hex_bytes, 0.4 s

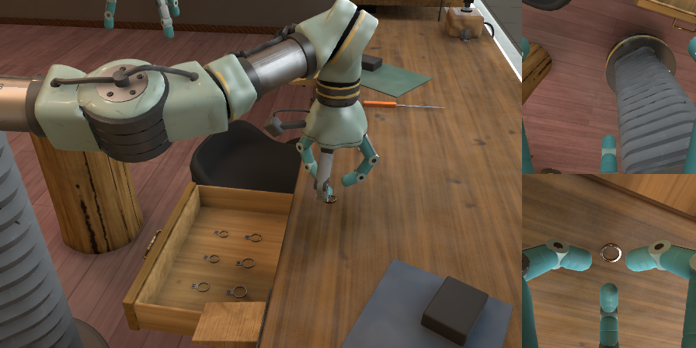R 99 431 596, 0 100 0, 36 0 93, 34, tips 0 -25 133, 22 12 132, -22 12 133. L -224 270 943, 0 100 0, 56 0 -83, 142, tips 0 82 147, 71 -41 147, -71 -41 147. Camera 670, -1 56 83, 100 2 0

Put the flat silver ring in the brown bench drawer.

7FD8258D3800800800D348008327ED7D47DF7ED8297E97E5800801800800800800000800800800800800800800800800
